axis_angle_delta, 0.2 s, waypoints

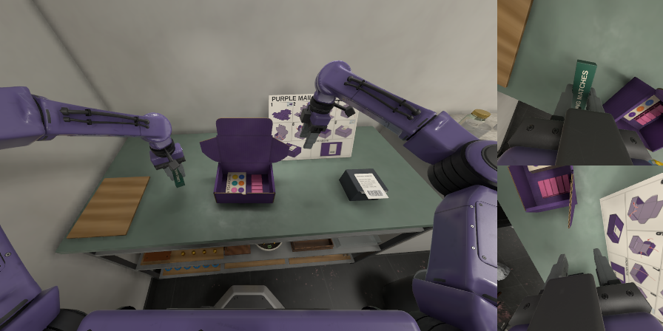R 596 -208 1065, 0 7 -100, 100 0 0, 51. L 514 268 967, 0 1 -100, 44 -90 -1, 29. Base. Head 0 49. Camera 129 1 1455, 66 0 -75, 0 -100 0

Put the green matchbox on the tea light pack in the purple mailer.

right position: 0.0 0.0 0.0
left position: -1.0 -6.8 0.2; rotation: -0.03 0.00 -1.00 18.0; gripper: 2.4
base: 0.0 0.0 0.0
